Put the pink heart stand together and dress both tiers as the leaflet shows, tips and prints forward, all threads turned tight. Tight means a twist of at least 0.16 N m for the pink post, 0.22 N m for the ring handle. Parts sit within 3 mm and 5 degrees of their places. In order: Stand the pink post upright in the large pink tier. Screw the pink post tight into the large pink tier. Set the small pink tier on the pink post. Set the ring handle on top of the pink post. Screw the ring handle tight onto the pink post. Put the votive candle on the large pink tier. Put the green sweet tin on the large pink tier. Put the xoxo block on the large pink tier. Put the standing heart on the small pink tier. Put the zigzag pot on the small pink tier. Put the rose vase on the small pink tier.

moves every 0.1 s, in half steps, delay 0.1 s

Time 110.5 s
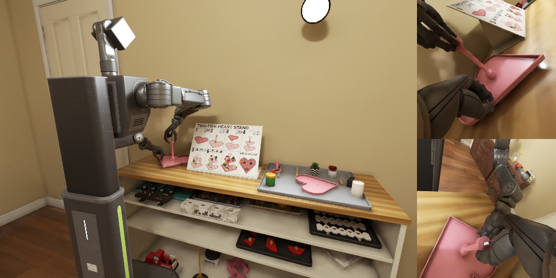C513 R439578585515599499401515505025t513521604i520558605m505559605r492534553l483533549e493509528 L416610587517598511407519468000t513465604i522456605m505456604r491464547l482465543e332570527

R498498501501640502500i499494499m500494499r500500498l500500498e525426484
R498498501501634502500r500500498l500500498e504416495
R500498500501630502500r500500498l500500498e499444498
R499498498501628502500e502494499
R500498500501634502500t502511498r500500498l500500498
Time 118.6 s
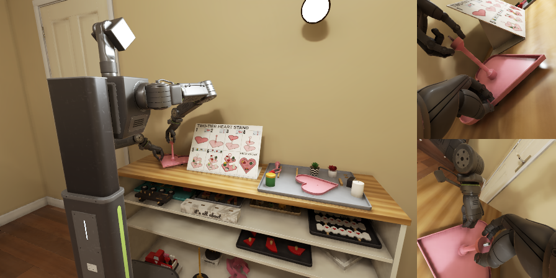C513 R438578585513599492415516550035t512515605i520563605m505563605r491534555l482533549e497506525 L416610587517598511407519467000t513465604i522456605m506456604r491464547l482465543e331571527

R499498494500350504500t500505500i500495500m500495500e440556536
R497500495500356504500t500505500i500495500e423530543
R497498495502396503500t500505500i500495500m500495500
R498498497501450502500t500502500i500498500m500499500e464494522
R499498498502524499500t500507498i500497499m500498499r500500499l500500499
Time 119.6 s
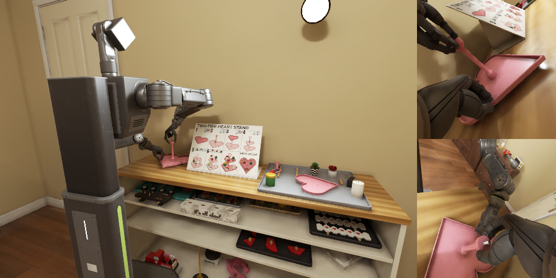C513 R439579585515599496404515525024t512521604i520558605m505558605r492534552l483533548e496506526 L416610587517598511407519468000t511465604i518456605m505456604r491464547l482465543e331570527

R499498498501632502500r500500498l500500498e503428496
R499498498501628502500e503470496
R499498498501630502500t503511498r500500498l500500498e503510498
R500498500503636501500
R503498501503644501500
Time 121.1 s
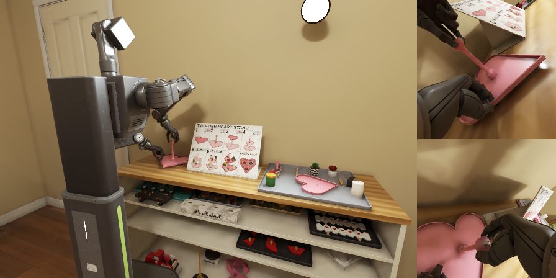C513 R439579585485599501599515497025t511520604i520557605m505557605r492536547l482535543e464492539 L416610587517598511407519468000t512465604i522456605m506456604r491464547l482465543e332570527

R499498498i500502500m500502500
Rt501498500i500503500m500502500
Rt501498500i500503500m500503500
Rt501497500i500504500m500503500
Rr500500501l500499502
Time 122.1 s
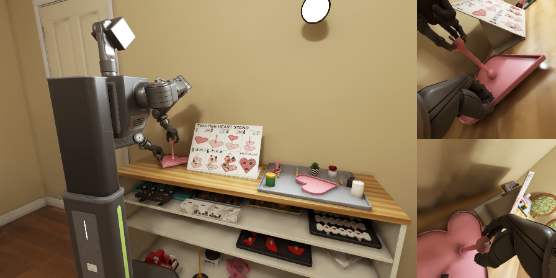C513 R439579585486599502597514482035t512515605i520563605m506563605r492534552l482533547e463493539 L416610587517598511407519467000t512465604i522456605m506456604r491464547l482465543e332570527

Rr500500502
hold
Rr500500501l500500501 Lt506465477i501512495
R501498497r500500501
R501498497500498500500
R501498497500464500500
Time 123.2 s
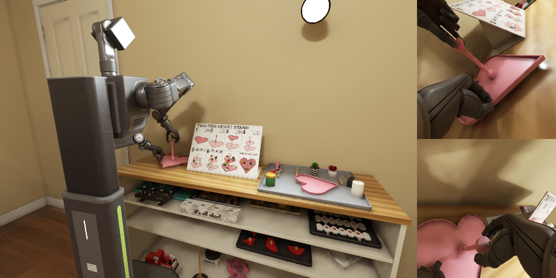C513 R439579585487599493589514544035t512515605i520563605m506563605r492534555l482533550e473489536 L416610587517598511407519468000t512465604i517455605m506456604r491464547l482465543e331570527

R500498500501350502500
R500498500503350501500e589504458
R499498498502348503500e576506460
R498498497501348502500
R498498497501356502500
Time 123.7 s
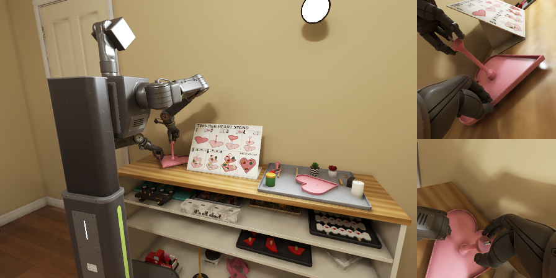C513 R438579585499599485506515599035t512515605i520563605m506563605r492534555l482533550e490492529 L416610587517598511407519468000t512465604i517455605m506456604r491464547l482465543e331570527

R499498498504366503500
R498498501504374503500e532552484 Lt504465477
R498496501502374503500e538596481 Le504502500
R499498498501370502500
R503500496499362503500
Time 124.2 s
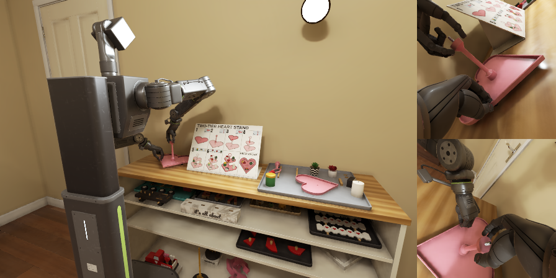C513 R438579585512599490425515565035t512515605i520563605m506563605r492534555l482533550e497502525 L416610587517598511407519468000t512465604i517455605m506456604r491464547l482465543e332570527

R502500495500354504500t501503500i500498500m500498500
R499500494500350504500t501506500i500496500m500495500e440556536
R497498495500354504500i500496500
R497498495502396503500t500505500i500496500m500495500e438510537
R498498497501450502500t500501500i499500500m500499500
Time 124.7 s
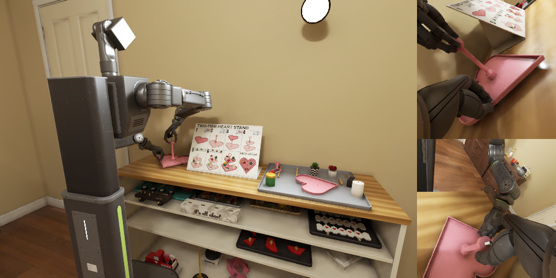C513 R438579585513599504406513468027t513519605i520559605m505559605r492534555l482533550e488514530 L416610587517598511407519468000t512465604i517455605m506456604r491464547l482465543e332570527

R499498498502526499500t500506499i500499500m500499500r500500499
R500500500501586497500t500511497i499497499m500498499r500500497l501500498e547482474
R501500502499626498500t500512497i500496499m500495498
R501498502500642500500e558450465
R500498500501642502500t502511497i499494499m499493498r500500498l501500498 Lt503465477m497522482
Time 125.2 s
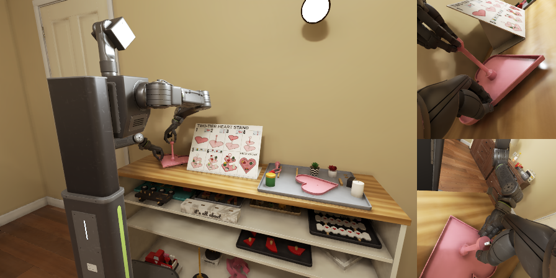C513 R439579585515599499401515505025t512521604i520558605m506559605r492534553l483533548e494509527 L416610587517598511407519468000t512465604i517455605m506456604r491464547l482465543e332571527

R500498500501638502500i499494499r500500498e515410490
R500498500502632503500r500500498l500500498e503428496
R499498498500628504500e500472500
R502498499499630503500r500500498l500500498e503512498
R503498501501638502500
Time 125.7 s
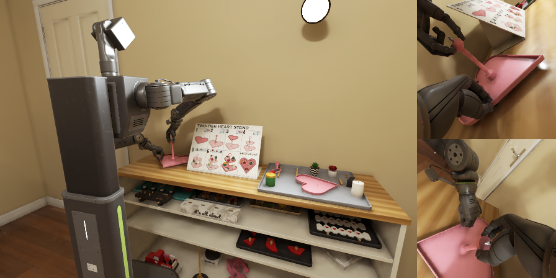C513 R438579585508599487445515582024t513522604i520558605m505559605r492534550l482533546e497499525 L416610587517598511407519468000t512465604i517455605m505456604r491464547l482465543e332570527

R504498500502646499500
R503498501502650499500t501510498r499501498l500501499e452516533
R504498500502652499500e432496542 Le503498501
R504498500501652497500e409470550
R503498498501652497500e391452551
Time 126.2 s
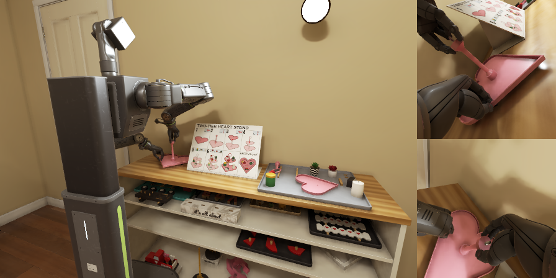C513 R438579585493599486538515591024t513521604i520558605m505559605r492535548l482534544e488501531 L416610587517598511407519468000t511465604i518455605m505456604r491464547l482465543e332570527

R503498496501652497500t501512497r500501499l500501499e382448547 Lt503466478i499513494m498523482
R503498496501652497500e383454537
R504498495499650498500e391474531
R502498495499634498500t500507498i500497499m500497499e409488521
R500496496499592498500t500502500i500499500m500499500
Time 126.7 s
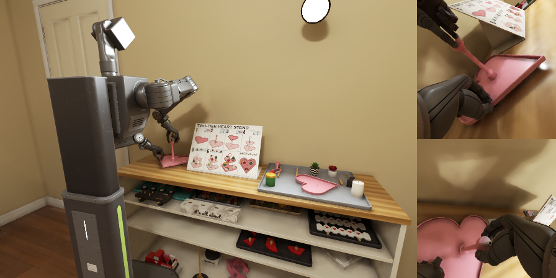C513 R439579585485599499599515503024t513520604i520557605m505558605r492535547l482535543e466493538 L416610587517598511407520468000t511465603i517456605m505456604r491464547l482465543e332570527

R501498497499534498500t499500500i500501500m500501500r500499500l500499501
R501498497500460500500t500499500i500502500m500502500e516494496
R502498499500402500500t500499500i500503500m500503500
R500498500501366502500t500498500i500504500m500503500
R497498499501352502500t500498500e580490476 Lt503466478i499514494
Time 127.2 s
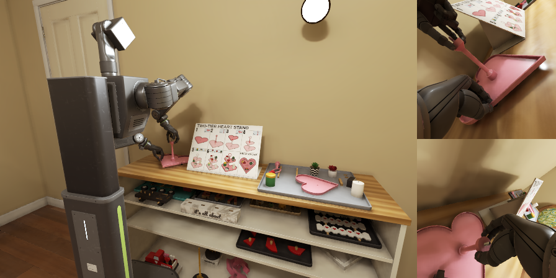C513 R439579585486599498598514515030t513518605i520560605m505560605r492534547l481534544e468490538 L416610587517598511407519468000t511465604i517456605m505456604r491464547l482465543e332570527

R496500497501348502500t500498500e606524469
R497498499501348502500
R497498499503348501500m500501500r500500503l501499503 Li497510495
R497498499503348501500i500501500r500499503 Li497508496
R496498497503346501500r500499506e573508459
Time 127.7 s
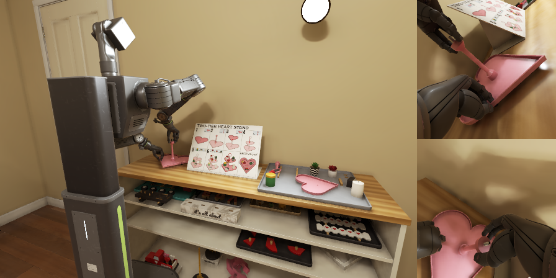C513 R439579585495599486538515591034t513516605i520562605m505562605r492534549l482533545e486492531 L416610587517598511407519468000t511465604i520456605m505456604r491464547l482465543e332570527

R496498497501350502500 Li498510496
R498498497502358503500l500500501
R497496499504368503500r500500502l500500501e531528483
R498496501504372503500l500500501e538570479
R498498501504372503500l500500501
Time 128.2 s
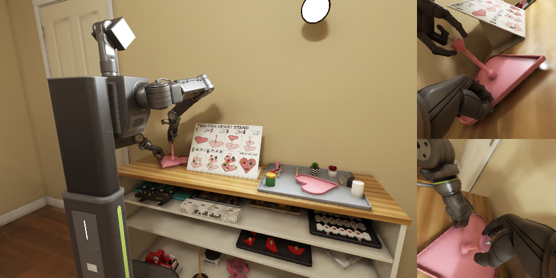C513 R438579585509599487444516581035t513515605i520563605m505563605r492533554l482533548e495496526 L416610587517598511407519468000t511465604i521456605m505456604r491464547l482465543e332570527

R501498497502366503500r500501501l500500501
R502500495500358504500l500500501
R499498494500352504500t500506500i500496500m500496500l501500502
R497498495499348503500e428548540
R497498495501374502500i500496500m500496500
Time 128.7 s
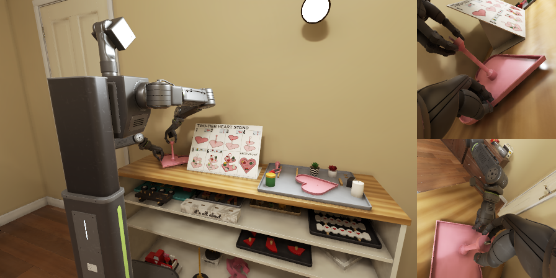C513 R439579585515599499401515503031t513518605i520561605m505561605r492534555l482533549e492512528 L416610587517598511407519468000t511465604i521456605m505456604r491464547l482465543e332570527

R498498497501420502500t499504500i500496500m501500500e449508528
R499498498500488500500t499503499i499500500m500499500
R500500500500558500500t500508498i499498500m500498499r500500499l500500499e531484483 Lt504465478i497509496
R500500500502608499500t500512497i499497499m500495498r500500497l500500498
R500500500500636500500t501512497i500495499m500495498e563458465
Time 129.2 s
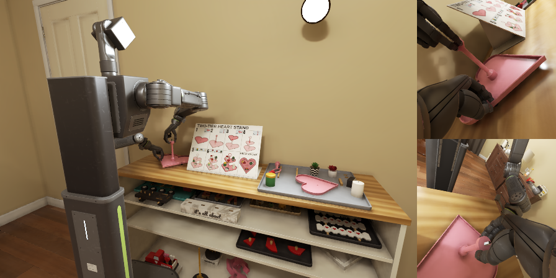C513 R439579585514599502402514486025t512521604i520559605m505559605r492534554l482533549e490512529 L416610587517598511407519468000t511465604i521456605m505456604r491464547l482465543e332570527

R500498500500644500500t502512497i500494499m500494499l501500498
R500498500501640502500r500500498l501500498
R500498500501636502500r500500498
R500498500502630503500r500500498l500500498e496434500
R499498498500628504500 Li497510495
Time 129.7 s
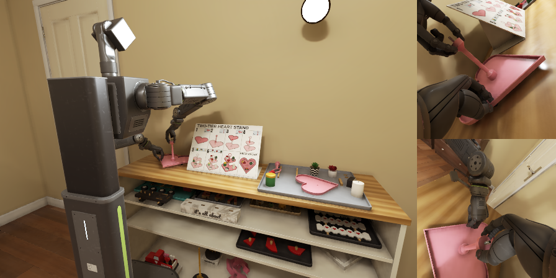C513 R439579585511599489432515572024t513522604i520559605m505559605r492534551l483533546e496498526 L416610587517598511407519468000t511465604i521456605m505456604r491464547l482465543e332571527

R500498500501632502500r500500498l500500498
R500498500501640502500
R501498502502648499500e459518529
R503498501502650499500r500501498l500501499
R503498501502616499500
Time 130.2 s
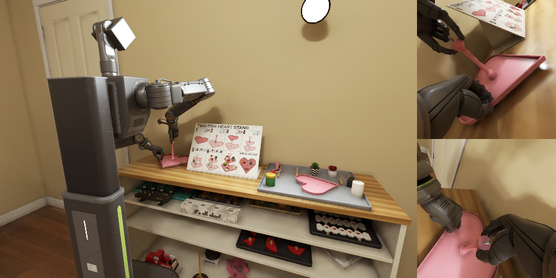C513 R439579585498599485508515599024t513522604i520559605m505559605r492534549l482533545e491498529 L416610587517598511407519468000t511465604i520455605m505456604r491464547l482465543e332570527

R502498499502570499500
hold
Rt502510498i499496499m500496499r499501499l500501499 Lt505465477
Rt502508498i499497499m500497499
hold
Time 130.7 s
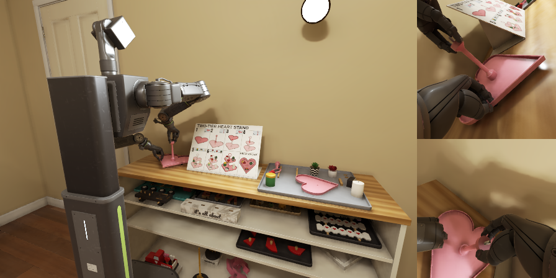C513 R439579585493599488547514587025t513521605i520558605m505559605r491535547l482535543e488500531 L416610587517598511407519468000t511465604i520455605m505456604r491464547l482465543e332569527

R501498497499518498500r500501500e483492507
R501498497499560498500e455484523 Le499506503
R501498497499604498500e423472534
R501498497500634500500e396458539
R503500496499646498500e385460536
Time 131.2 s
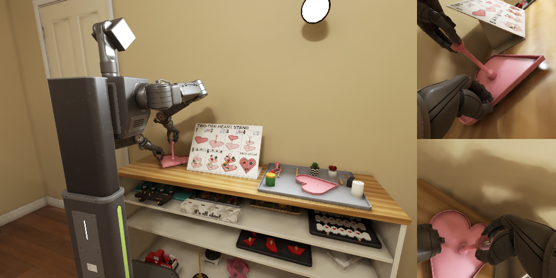C513 R439579585489599490573515567025t514521604i520559605m505559605r492536547l482535543e479496535 L416610587517598511407519468000t511465604i520455605m505456604r491464547l482465543e332570527

R503498496499650498500t501510498i499495499m500496499e393478530
R501498497501634497500t501507499i500497500m500497500e409492521
R501496497502592499500t500501500i500499500m500499500
R501498497502532499500t501500500i500502500m500501500
R502498499500460500500t501499500i500503500m500502500e514494497
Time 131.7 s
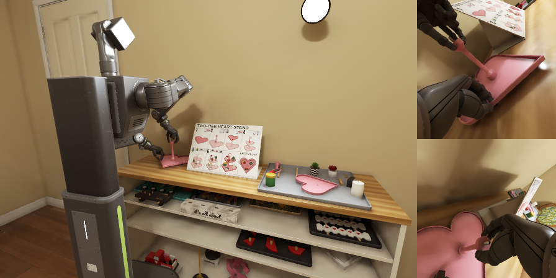C513 R439579585486599502598514486026t513520605i520558605m505559605r492536547l482535543e463493539 L416610587517598511407519468000t511465603i520455605m505456604r491464547l482465543e332570527

R502498499500402500500t501499500i500503500m500503500
R500498500500366500500t500498500i500503500m500504500
R499500498500352500500t500498500e580490476 Lt506465477i497511495
R496500497500348500500i500501500e606524469
R496498497500348500500t500498500
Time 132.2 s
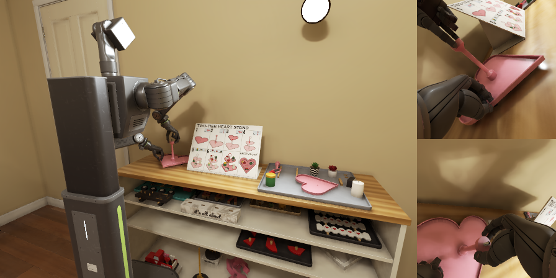C513 R439579585488599492584514552033t514517605i520562605m505563605r492536547l482535543e475490536 L416610587517598511407519468000t511465604i521455605m505456604r491464547l482465543e332570527

R497498499501348502500t499499500r500500503l500498502
R497498499501348502500r500498505l500498504
R496498497501348502500r500499503l500499503e573508459
R498498497501350502500i500501500r500498504l500500502
R498498497502358503500l500500501
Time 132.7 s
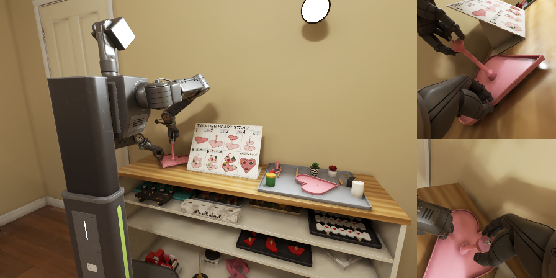C513 R438579585501599484497516599034t513516605i520562605m505563605r492535551l482533546e491493528 L416610587517598511407519468000t511465604i521455605m505456604r491464547l482465543e332570527

R499498498504368503500r500499503l500500501
R497496502505374504500l500500501e538578481
R498496501504374503500r500500502l501500501
R501498497501366502500l501500501
R503500494501358502500l500500501
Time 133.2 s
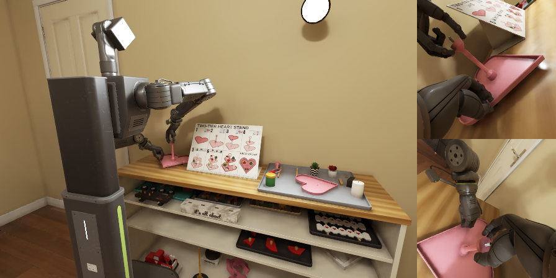C513 R439579585513599492415515551035t513516605i520563605m505563605r492534555l482533548e497504525 L416610587517598511407519468000t511465604i521455605m505456604r491464547l482465543e332570527

R499500494499350503500t499506500i500495500m500495500l500500502
R497498495500348504500e430546539
R497498495500372504500t500506500i500495500m500495500e428518543
Rt500501500m500499500
R499498498500486500500t500506499m500498499r500500499
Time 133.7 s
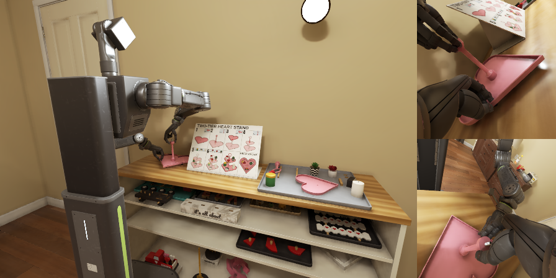C513 R439579585513599504406513468026t513520605i520558605m505559606r492534556l482533550e487513531 L416610587517598511407519468000t511465604i521455605m505456604r491464547l482465543e332570527

R500498500501552497500t500510497i499497499m500496498r500500498l500500498
R500498500501600497500t500512497r500500497l501500498
R500498500502626499500t500507498i500499499m500497499e559462467
R500498500501636502500t501507498m500496499r500500498l501500498
R499498503501638502500t502508498i500498500r500500498
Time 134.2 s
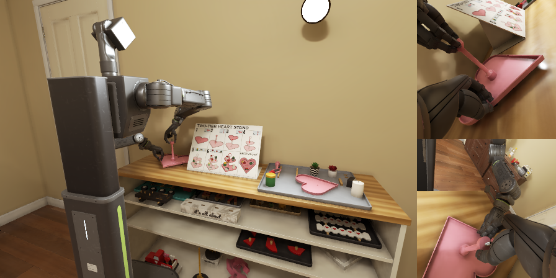C513 R439579585515599498402515511025t512521604i520558605m506560605r492534553l483533548e495508526 L416610587517598511407519468000t511465604i521455605m505456604r491464547l482465543e332570527

R498498501501636502500i499497500m499495499r500500498l500500498
R500498500501632502500t503508498i499496499m499494498r500500498l500500498e497430499
R498498497499630503500t504510498i498494499m499494498r500500498e491464505
R499498498502634503500r500500498l500500498
R501496502503622501500t502506499i499497499m500496499l500500499
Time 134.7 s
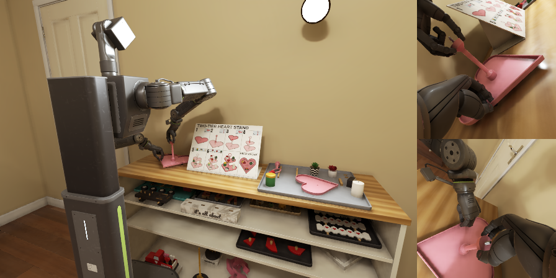C513 R438579585507599486456516589024t512523604i520558605m505561605r492533550l482533545e496497526 L416610587517598511407519468000t512465604i521455605m505456604r491464547l482465543e332570527

R504498503504588500500t499500500i501500500m500498500r500500501l500500501
R504498503503546501500t499498500i500502500m500499500
R503498501503508501500t499498500i500502500m500501500
R502498499500488500500t500498500i500503500m500502500
R499498498500482500500t500498500i500503500m500503500
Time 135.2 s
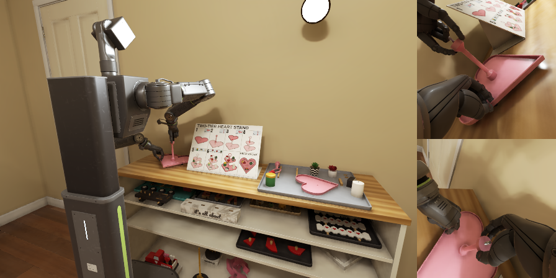C513 R438579585501599486490514599028t511520604i520560605m505561605r492533551l482533546e495499527 L416610587517598511407519468000t512465604i521455605m505456604r491464547l482465543e332570527

R499498498500484500500t500497500m500502500
Rt501497500r500500502l500500501 Lt507465477i496512495m498523481
Rt501497500r500501503
Ri500501500l500500501
Rr500500503l500500501
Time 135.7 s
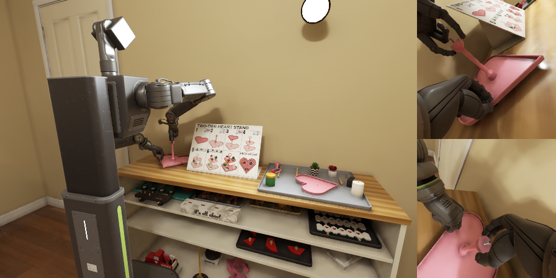C513 R438579585502599486482514597034t512516604i520563605m505563605r492534553l482533547e495498526 L416610587517598511407519468000t512465604i519455605m505456604r491464547l482465543e332570527

Rt501499500l500500501
Rl500500501 L499502498
Rl500500503
R500500500t500502500i499499500m500498500
Rt500505500i499493500m500495500
Ri500490500
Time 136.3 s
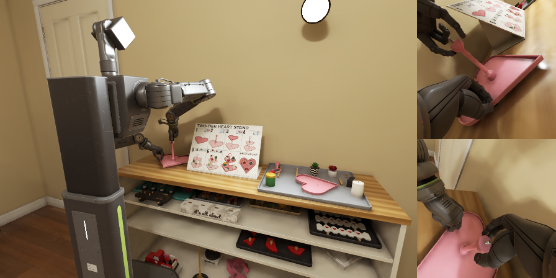C513 R438579585502599486482514597034t513516604i520563605m505562605r492533555l482533550e495499526 L416610587517598511407519468000t512465604i518455605m505456604r491464547l482465543e332570527

Rt500504500i500496500m500495500
Rt500504500i500502500m501500500
Rt500501500i499497500m500499500
Rt501510498i499492498m500495498r500501499l501500499
Rt501515496i499488498m499490497r500500497l501500498
R499500498500502500500t501516495i499488497
R499498498500514500500i499489497l501500498e493494504
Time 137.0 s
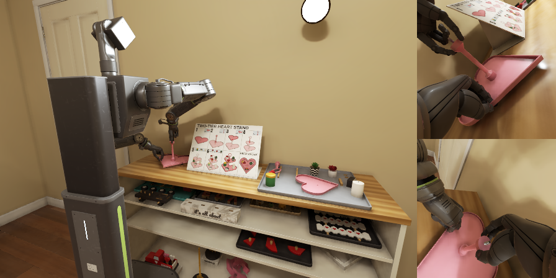C513 R438579585502599486482514597024t513521604i520558606m505558605r492534553l482533549e495499526 L416610587517598511407519468000t512465604i518455605m505456604r491464547l482465543e332570527

R501498497500532500500m500492497r500500498l500500498
R501498497499546498500t502514496i499491497m500493497r500500498
R502498499499554498500r500500498l500500498
R500498500500556500500t504517495i498490497m500491497r500500498l500500498
R502498499500556500500t506519494i497489497m500490497r500500498
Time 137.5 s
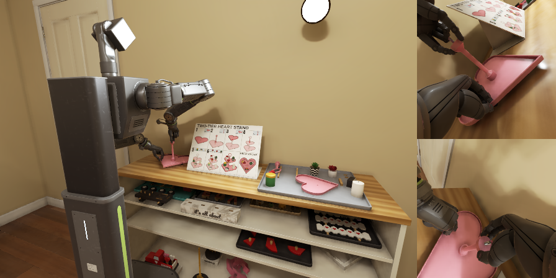C513 R438579585499599486506514599023t510521604i521556605m505558605r492533551l482533546e492499528 L416610587517598511407519468000t512465604i518455605m505456604r491464547l482465543e331571527

R502498499500556500500t507521493i497489497m500489496l500501498e475504516
R502498499499556498500t508522493r499501498
R502498499499544498500t509522493 Lt506465477
Rt510522493l500501499
hold
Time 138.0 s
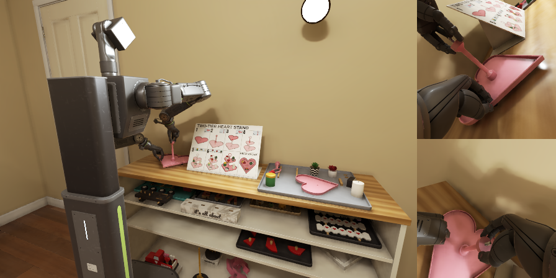C513 R438579586494599487541514590022t507521604i521555605m505558605r492534548l482534544e488500531 L416610587517598511407519468000t511465604i518455605m505456604r491464547l482465543e332570527

Rt512523492r500501499l500501499
hold
hold
R503498498500490500500t508514497i498494499m499493498
R503498498500476500500t501502500i500499500m500499500
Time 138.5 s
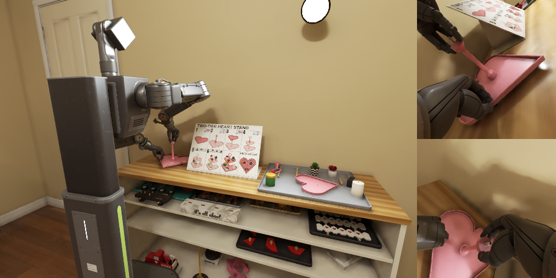C513 R438579586494599487542514590022t508521604i521555605m505558605r492535547l482535543e488500531 L416610587517598511407519468000t511465603i518455605m505456604r491464547l482465543e332570527

R503498498500450500500t499499500i500501500m500501500
R501498497500428500500t499499500i500501500m500502500e527490483
R499498498500412500500t499499500i500502500m500503500
R498498497500410500500t499498500i500502500m500503500
R496498497501432502500t501495499i499506499m500505500r500499502l500500501 Lt506465477m498523482
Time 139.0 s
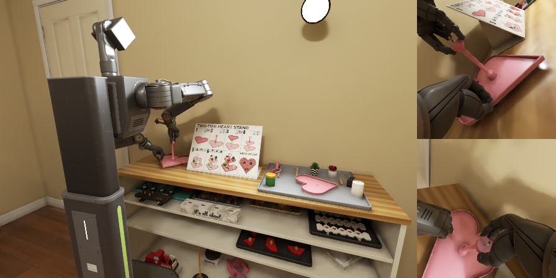C513 R439579585501599485498515599029t508518604i521558606m505561605r492535547l482535543e493499528 L416610587517598511407519468000t511465604i518455605m505456604r491464547l482465543e332570527

R499498498503460501500t503496500i499506499m500503500r500499505l500498504
Rt504498500i499505500r500499504l500499503
Ri499502500l501498504
Rt502500500r500500502l501499503
Ri500499500l501499503
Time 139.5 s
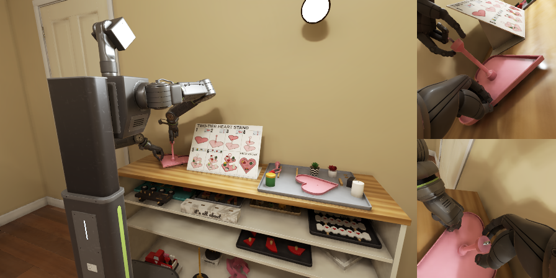C513 R439579585503599487481514597036t511515604i520564605m505564605r492534551l482533547e495498526 L416610587517598511407519468000t511465604i518455605m505456604r491464547l482465543e332570527

Rr500500502
Rr500500502
Rl500500501
Rr500500502
Rt501505500i500495500m500495500
Rt501510500i500490500m500490500 Lt505465477i498513494
Rt501506500i499498500m500498500
